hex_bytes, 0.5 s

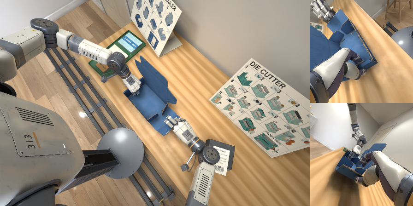R 31 697 113, -43 74 52, -48 -68 56, 42, tips 15 18 124, 24 75 125, 6 75 126, -10 40 66, -21 39 59. L -184 768 329, -10 99 12, -65 -16 74, 4, tips 15 -33 125, 22 -51 122, 6 -52 124, -10 -43 54, -22 -41 51. Base. Camera 798, -6 95 31, 100 7 0

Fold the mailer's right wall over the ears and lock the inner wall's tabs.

7FCC579A39648047FD933800800800800800800800800800800800800800800800800800800800800800FFF80080080080080D7FC800800800800800800800800800800800800
